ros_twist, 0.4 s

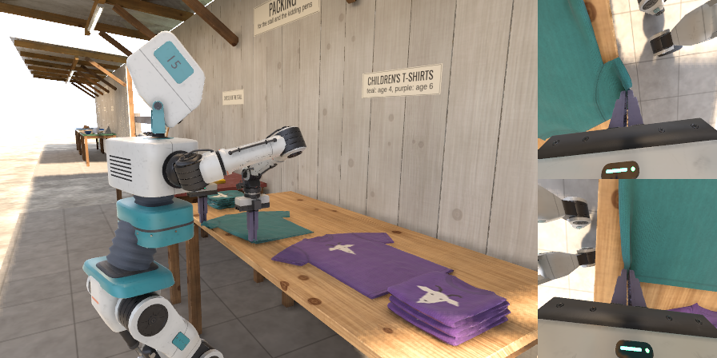R 386 -118 25, 0 0 -100, 97 -24 0, 4. L 377 213 27, 0 0 -100, -97 24 0, 4. Base. Camera -526 -1162 506, 68 71 -18, 72 -69 0

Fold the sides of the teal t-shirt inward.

right_twist: {linear: {x: -0.085, y: 0.023, z: 0.002}, angular: {x: 0.00, y: 0.00, z: 0.00}}
right_gripper: {position: 0.002}
left_twist: {linear: {x: -0.086, y: 0.020, z: 0.000}, angular: {x: 0.00, y: 0.00, z: 0.00}}
left_gripper: {position: 0.001}
cmd_vel: {linear: {x: 0.000, y: 0.000}, angular: {z: 0.000}}
